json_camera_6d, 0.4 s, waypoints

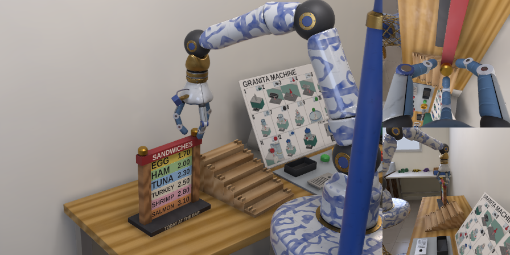R 12 8 1615, -2 92 38, -39 -36 85, 43, tips 0 -29 146, 26 15 147, -25 15 146. Base. Camera 865, 1 -92 -38
{"arm": {"position": [0.012, 0.008, 1.615], "rotation": [-0.920, 0.131, -0.369, -0.391, -0.362, 0.846], "gripper": 0.043, "thumb": [0.000, -0.029, 0.146], "index": [0.026, 0.015, 0.147], "middle": [-0.025, 0.015, 0.146]}, "base": [0.000, 0.000, 0.000]}

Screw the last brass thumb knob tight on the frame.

{"arm": {"position": [0.012, 0.008, 1.615], "rotation": [-0.477, 0.323, -0.817, -0.879, -0.198, 0.434], "gripper": 0.028, "thumb": [0.000, -0.023, 0.146], "index": [0.020, 0.012, 0.147], "middle": [-0.021, 0.012, 0.146]}, "base": [0.000, 0.001, 0.000]}
